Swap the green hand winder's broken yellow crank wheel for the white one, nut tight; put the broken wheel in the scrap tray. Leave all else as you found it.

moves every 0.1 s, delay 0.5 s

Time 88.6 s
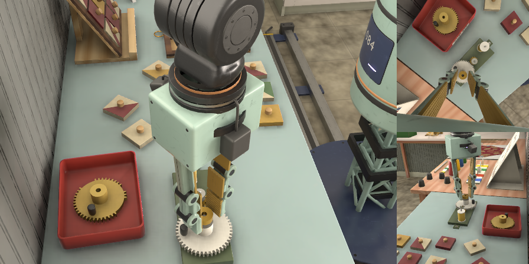C545 R503649358500600500568500574035e541459396

R500500500500460500500
R500500500500460500500
R500500500500461500500
R500500500500461500500
R500500500500460500500
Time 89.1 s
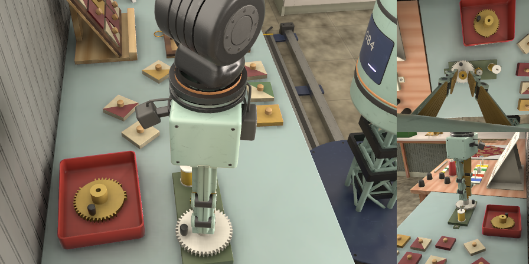C545 R503649358500600500498500600035e541459396

R500500500500460500500
R500500500500460500500
R500500500500460500500
R500500500500460500500
R500500500500460500500
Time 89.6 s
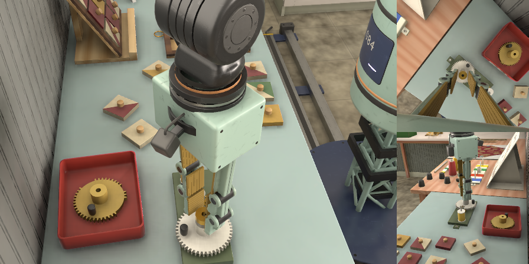C545 R503649358500600500435500576035e541459397

R500500500500461500500
R500500500500460500500
R500500500500460500500
R500500500500460500500
R500500500500460500500
